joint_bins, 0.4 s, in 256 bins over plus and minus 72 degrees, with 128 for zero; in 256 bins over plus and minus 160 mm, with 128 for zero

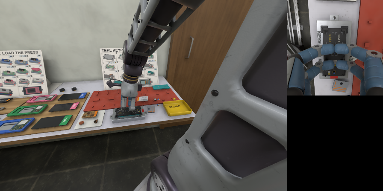R joints 15 -11 135 14 50 5, 640 -38 58, 16 16 -98, 87 -49 6, 0, tips 18 -7 130, 18 6 130, -18 9 131, -18 -9 131. Torso joints 157. Base. Head -41 34. Camera 313 132 368, 63 -54 -56, -66 -76 0

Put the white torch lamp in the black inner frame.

136 126 132 126 130 113 0 128 128 128 128 128 128 128 128 128 128 128 128 128 128 128 128 128 128
